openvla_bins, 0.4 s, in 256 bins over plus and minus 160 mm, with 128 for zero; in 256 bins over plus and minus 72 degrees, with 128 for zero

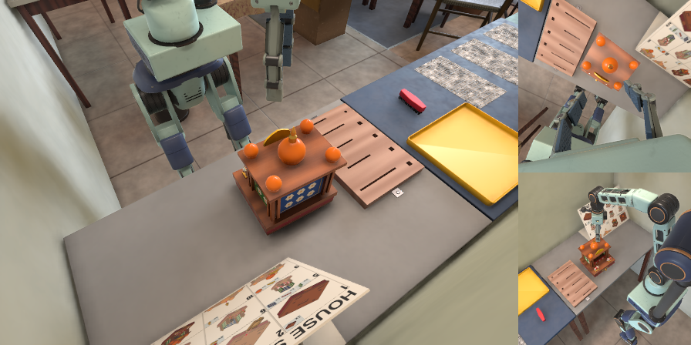R 35 -167 477, 5 58 81, -22 80 -56, 85. Base. Camera 629, -4 -58 -81

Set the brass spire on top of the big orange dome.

125 122 126 128 128 128 158 128 128 128
